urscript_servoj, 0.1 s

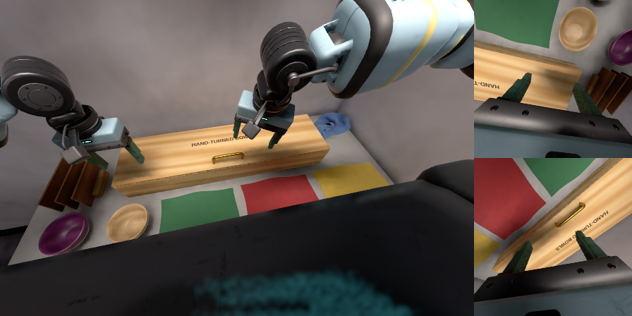R joints 130 38 -102 123 -85 75 -70, 411 -114 237, 17 10 -98, 42 89 16, 86. L joints 125 52 -104 116 98 -84 62, 432 238 203, 0 -1 -100, 0 100 -1, 82. Torso joints 465. Base. Head -12 55. Camera 146 -14 552, 56 -11 -82, -20 -98 0
servoj([2.2680, 0.6620, -1.7884, 2.1482, -1.4814, 1.3064, -1.2246]) # right
rq_move(56) # right
servoj([2.1763, 0.9073, -1.8200, 2.0231, 1.7141, -1.4660, 1.0869]) # left
rq_move(65) # left
set_torso([0.465])
set_base([0.000, 0.000, 0.0000])
set_head([-0.2008, 0.9671])

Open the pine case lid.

servoj([2.2633, 0.6495, -1.8042, 2.1787, -1.5572, 1.2652, -1.0331]) # right
rq_move(70) # right
servoj([2.1774, 0.9503, -1.8336, 1.9901, 1.6998, -1.4750, 1.0123]) # left
rq_move(79) # left
